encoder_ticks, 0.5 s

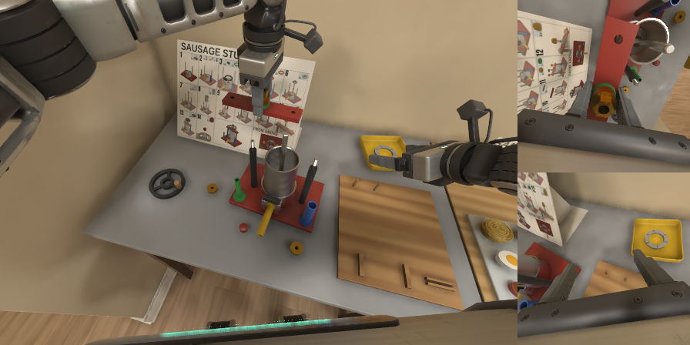R joints 66 98 -94 133 31 -29 55, 402 -332 177, 73 17 -66, 24 -97 0, 89. L joints 95 0 -90 61 -86 93 -54, 503 -39 251, 1 1 -100, -90 43 0, 36. Torso joints 465. Base. Head -4 54. Camera 114 -5 529, 59 -4 -81, -7 -100 0
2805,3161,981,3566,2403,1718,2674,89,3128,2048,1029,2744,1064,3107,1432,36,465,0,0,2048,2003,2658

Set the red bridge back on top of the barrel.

2805,3161,982,3566,2405,1717,2672,89,3185,2041,1062,2931,1124,3136,1632,25,465,0,0,2048,2002,2658
